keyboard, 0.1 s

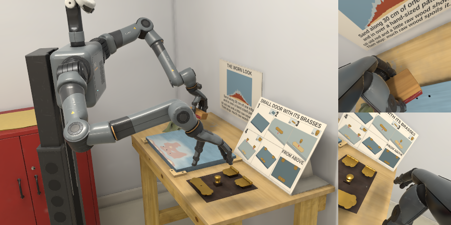R 117 607 1209, 0 100 0, 98 0 21, 96, tips 17 -13 122, 29 106 123, 6 107 125, -18 107 121. L 123 680 1934, -18 97 -15, -72 -24 -65, 47, tips 16 -12 123, 26 -75 124, 6 -76 125, -15 -75 121. Camera 803, -2 33 94, 100 5 0

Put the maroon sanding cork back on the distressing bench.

L> d6 f2 w4 i1 q4 l1 x15
